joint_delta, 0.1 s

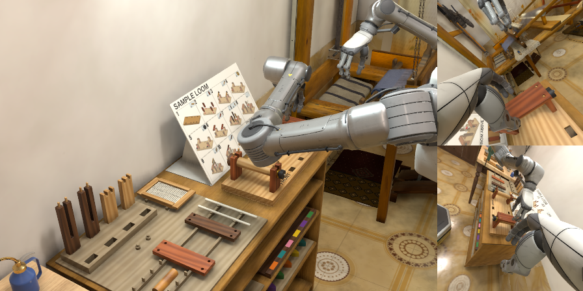R joints 50 54 -24 96 98 -89 -39, 649 -270 1002, 0 0 -100, 12 99 0, 43, tips 14 21 134, 25 80 136, 7 80 135, -11 43 71. L joints 56 30 -48 96 64 -67 -4, 679 -10 910, 3 -2 -100, -39 92 -3, 55, tips 13 -15 134, 26 -86 135, 7 -86 136, -11 -47 61. Torso joints 708. Base. Camera -424 1069 1678, 71 -49 -51, -58 -81 -2

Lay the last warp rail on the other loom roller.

R501500500500500500501501t500500500i500500500r500500500 L481554525561527481503504t500502500i500499500m500498500r500503507 B500500500
